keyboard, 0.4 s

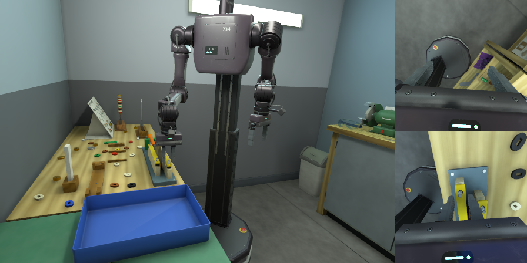R -111 376 910, 0 100 0, -95 0 -33, 27. L 282 281 950, 0 100 0, -69 0 -73, 110. Base. Camera 1252, 1 26 97, 100 -5 0

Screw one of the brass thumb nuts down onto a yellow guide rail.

R> a33 r29 w5 q5 z16
